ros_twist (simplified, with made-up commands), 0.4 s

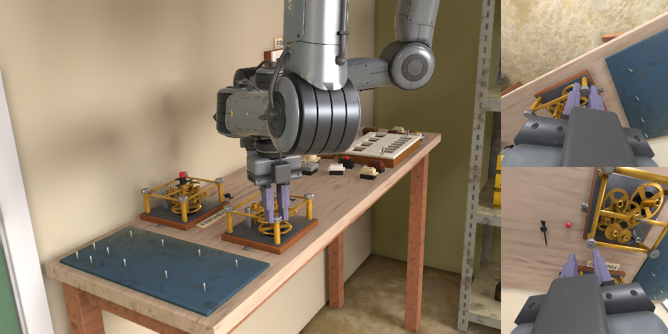R 369 -76 96, 0 0 -100, -35 94 0, 31. L 231 69 73, 0 0 -100, 60 80 0, 19. Base. Camera -260 836 455, 55 -78 -30, -82 -56 -6

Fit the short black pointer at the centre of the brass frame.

right_twist: {linear: {x: 0.078, y: -0.032, z: -0.009}, angular: {x: 0.00, y: 0.01, z: 1.95}}
right_gripper: {position: 0.031}
left_twist: {linear: {x: 0.000, y: 0.000, z: 0.000}, angular: {x: 0.00, y: 0.00, z: 0.00}}
left_gripper: {position: 0.000}
cmd_vel: {linear: {x: 0.000, y: 0.000}, angular: {z: 0.000}}
